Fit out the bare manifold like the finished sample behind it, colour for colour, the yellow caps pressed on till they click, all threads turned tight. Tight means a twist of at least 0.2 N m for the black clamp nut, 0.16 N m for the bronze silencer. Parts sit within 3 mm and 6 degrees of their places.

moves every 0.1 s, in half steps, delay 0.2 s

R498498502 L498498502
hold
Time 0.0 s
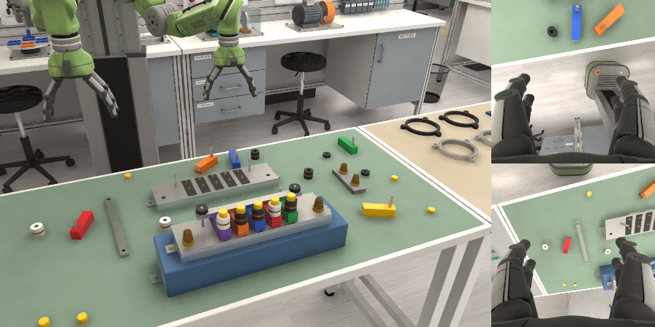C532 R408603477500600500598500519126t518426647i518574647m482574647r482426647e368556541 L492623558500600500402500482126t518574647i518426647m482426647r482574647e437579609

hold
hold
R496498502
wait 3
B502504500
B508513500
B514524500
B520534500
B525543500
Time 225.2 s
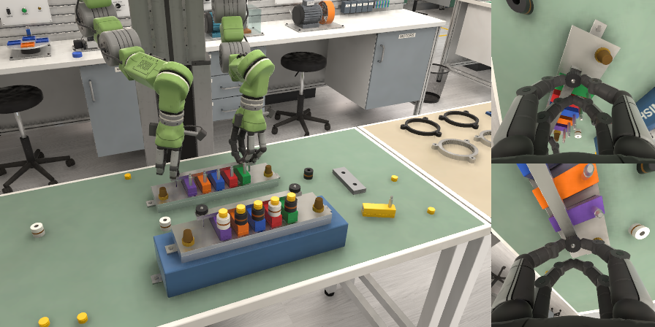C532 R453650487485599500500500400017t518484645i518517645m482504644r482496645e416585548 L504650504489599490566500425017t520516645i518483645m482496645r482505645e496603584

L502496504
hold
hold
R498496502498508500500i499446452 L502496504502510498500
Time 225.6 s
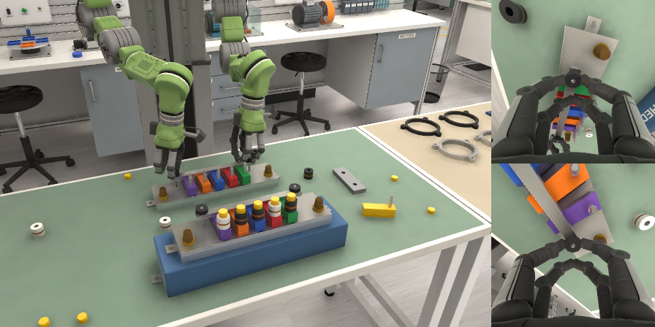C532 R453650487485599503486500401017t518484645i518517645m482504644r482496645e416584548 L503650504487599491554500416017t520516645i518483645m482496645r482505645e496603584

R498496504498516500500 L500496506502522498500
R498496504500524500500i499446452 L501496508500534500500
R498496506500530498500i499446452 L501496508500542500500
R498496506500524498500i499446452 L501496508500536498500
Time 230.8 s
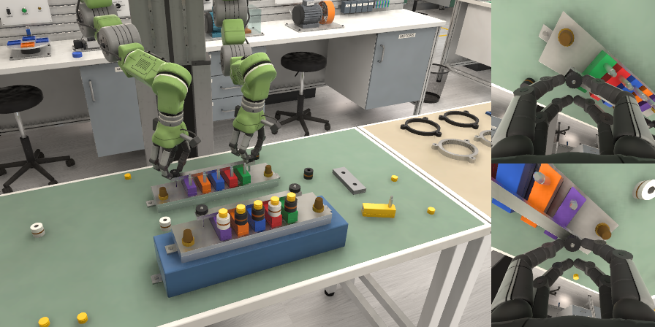C532 R453650489487599508449500414025t518479646i518520646m482509645r482492646e416581546 L504650509488599508443500418026t519521645i518480646m482492645r482509645e497604578

R498500502500496500500t500501500i500499500 L498498502500498500500t500499500
R498496500500484500500t500504500m500503500 L498496500500484500500t500497500i500501500m500497500
R498492498500466500500t500503500 L496492496500464500500t500497500
R496494494500438500500m500501500 L496490494500436500500r500501500
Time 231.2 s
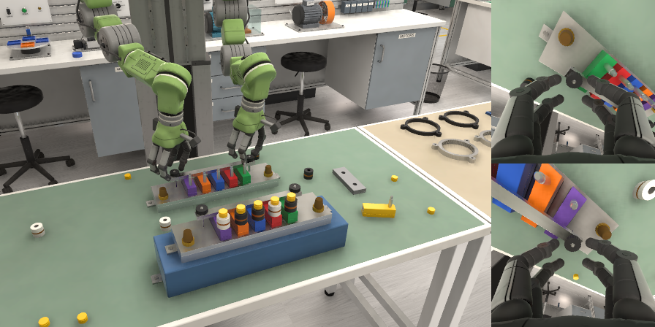C532 R453650489487599508450500414038t518472647i518527647m482523646r482476647e416581547 L504650509488599508444500417038t518528646i518474647m482477646r482523647e497604578

R495498490500412500500 L495486490500412500500
R497500488500400500500 L499480490500398500500
R501498488498396498500 L501478488500392500500
R503498492498406498500 L503486488500392500500
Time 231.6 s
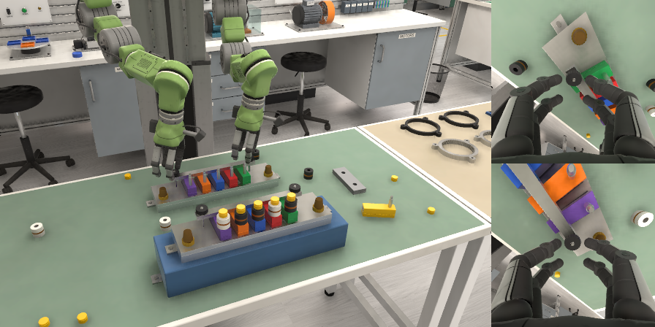C532 R453649487485599502492500400034t518475647i518525646m482525646r482475647e416584548 L503648507485599502486500401034t519526646i518475646m482475646r482525647e497602580

R504500494500422500500 L505494490500392500500
R502502496500444502500 L507498491500392500500
R502504498500466500500 L510502493500394500500
R500504500500484500500 L510508495498404500500
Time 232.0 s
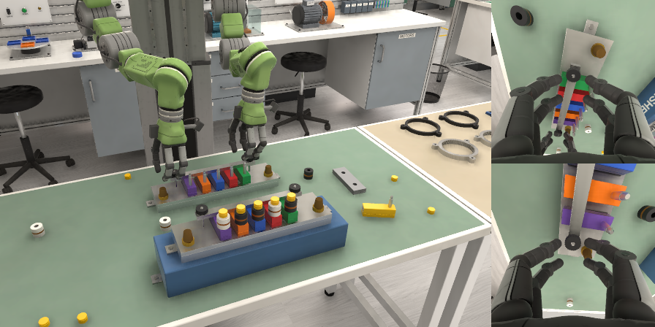C532 R454649484488599491557500418034t518475647i518525646m482525646r482475647e414588551 L504645504488599491563500422034t519525646i518475646m482475646r482525647e496600583

L508518497498420500500
L506520500500444500500
L504518502500466498500
L500508502500484498500
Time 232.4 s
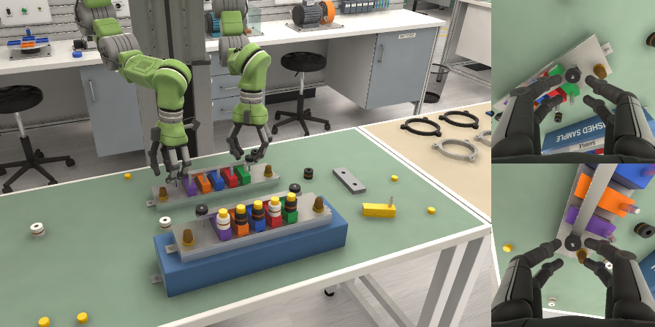C532 R454650484489599490570500429034t518475647i518525646m482525646r482475647e414589552 L507647502497599485598500482034t519525646i518475646m482475646r482525647e495599586

L498502502
hold
hold
Rt500503500i500498500m500498500r500503500 Lt500498500i500502500m500502500r500497500
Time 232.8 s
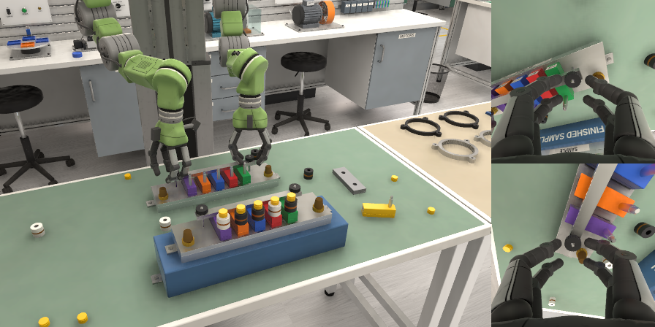C532 R454650484489599490570500428034t518475647i518525646m482525646r482475647e414589552 L507650502500599485600500499034t519525646i518475646m482475646r482525647e495599587

Rt500505500i500495500m500496500r500506500 Lt500496500i500504500m500504500r500495500
Rt500505500 Lm500504500r500495500
Rt500505500i500495500m500496500r500506500 Lt500496500i500504500m500504500r500495500
Rt500505500i500495500m500496500r500506500 Lt500496500i500504500m500504500r500495500
Rt500501500i500495500m500496500r500506500 Lt500496500i500504500m500504500r500495500
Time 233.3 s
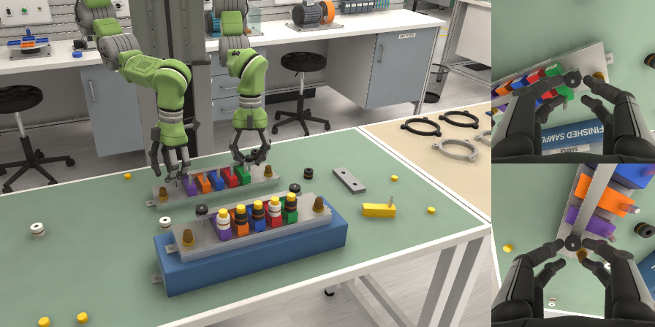C532 R454650484489599490570500428025t518480647i518521646m482521646r482480647e414589552 L507650502500599485600500498027t519522646i518479646m482479646r482521647e495600587

Ri500501500m500496500r500506500 Lt500496500i500499500m500504500r500495500
Rm500496500r500506499 Lt500499500i500499500m500504500r500495500
Rm500496500r500506499 Lt500501500m500504500r500495500
Rm500496501r500505500 Lm500504500r500495500
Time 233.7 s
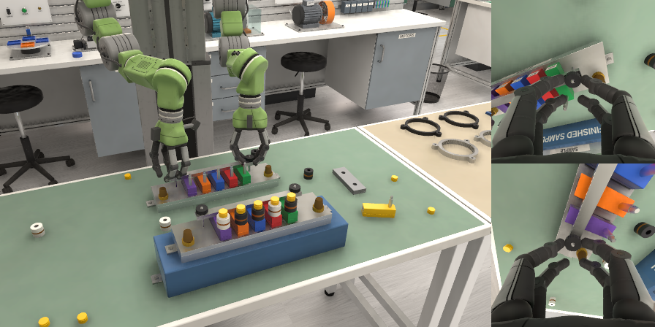C532 R454650484489599490570500428024t518481647i518520647m482517646r482487647e414589552 L507650502500599485600500498023t519518646i518479647m482483646r482515647e495599587

Rm500496500r500504500 Lm500504500r500495500
Ri500499500m500495500r500504500 Lm500504500r500494500
Rm500494500r500504500 Lm500505500r500494500
Rm500495500 Lm500505500
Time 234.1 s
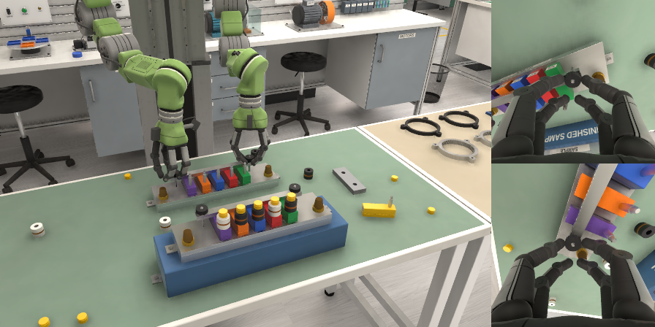C532 R454650484489599490570500428024t518481647i518521647m482513647r482492647e414589552 L507650502500599485600500498025t519519646i518479647m482488646r482510647e495599587

Rm500495500 Lm500505500
Rt500510497i500487496m500488494r500512494 Lm500505500
Rt500528486i500462479m500465475r500535474 Lt500491497i500514496m500513494r500486493
Rt500541472i500447458m500451452r500549450 Lt500473487i500538480m500535475r500463473
Rt500544467i500445450m500449445r500551443 Lt500497499i500505498m500507497r500493497
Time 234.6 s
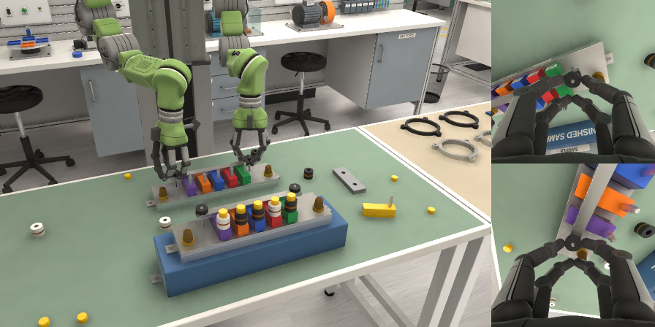C532 R454650484489599490570500428022t518481647i518520647m482507647r482495647e414589552 L507650502500599485600500498025t519519646i518479647m482492647r482506647e495600587

Rt500543468i500445451m500450446r500550444 Lt500480491i500530485m500530481r500469480
Rt500542469m500450447r500550445 Lt500465478i500548465m500547459r500453457
Lt500458469i500555451m500553443r500448441
Rt499541470
R500496502500508500500 L498498502500510500500i500555452r500448441
R500496504500520498500 L496498502500520500500r500448442
